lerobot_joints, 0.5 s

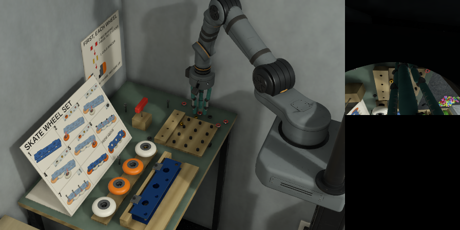R joints 31 1 59 104 -5 20 5, 507 -273 29, 0 0 -100, -66 -75 0, 33. Torso joints 913. Base. Camera -27 1135 1304, 32 -68 -66, -90 -43 1
{"j1.pos": 30.6, "j2.pos": 1.3, "j3.pos": 59.4, "j4.pos": 103.5, "j5.pos": -4.9, "j6.pos": 19.8, "j7.pos": 4.7, "grip.pos": 26, "t1.pos": 913.0, "forward.pos": 0.0, "left.pos": 0.0, "turn_left.pos": 0.0}

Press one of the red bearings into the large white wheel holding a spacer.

{"j1.pos": 30.1, "j2.pos": 1.9, "j3.pos": 61.7, "j4.pos": 102.1, "j5.pos": -4.6, "j6.pos": 18.9, "j7.pos": 7.4, "grip.pos": 26, "t1.pos": 912.9, "forward.pos": 0.0, "left.pos": 0.0, "turn_left.pos": 0.0}
